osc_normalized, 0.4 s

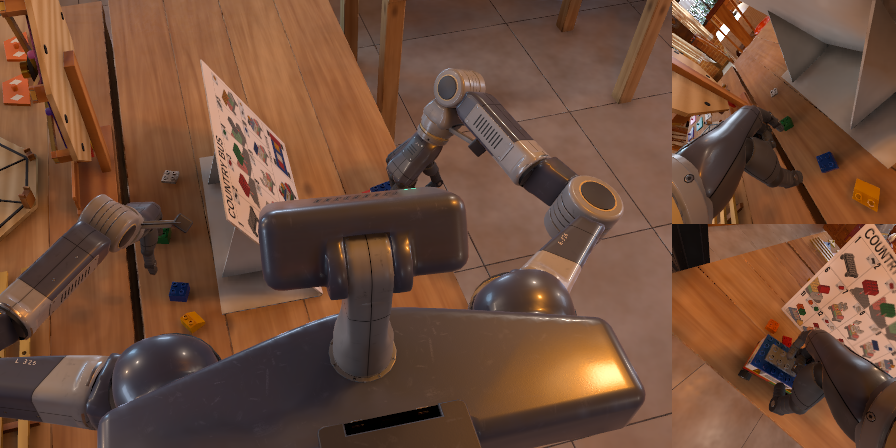R 532 -231 120, 1 -16 -99, -26 95 -15, 26, tips 17 18 107, 16 76 108, 6 43 74, -10 40 65, -21 39 59. L 523 258 112, 0 0 -100, -98 18 0, 48, tips 15 -3 124, 15 -90 125, 6 -43 74, -10 -40 66, -21 -39 59. Base. Camera -319 101 1129, 63 -13 -77, -21 -98 0

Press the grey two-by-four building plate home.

[0.011, -0.028, -0.068, -0.030, -0.044, 0.014, 0.45, 0.000, 0.000, 0.000, 0.000, 0.000, 0.000, 0.000, 0.000, 0.000, 0.000, 0.000, 0.009, 0.000, 0.000, 0.000, 0.000, 0.000, 0.000, 0.000, 0.000, 0.000, -0.02, 0.000, 0.000, 0.000, 0.000, 0.000, 0.000, 0.000, 0.000, 0.000, 0.000, 0.000, 0.000, 0.000, 0.000, 0.000, 0.000, 0.000, 0.000]
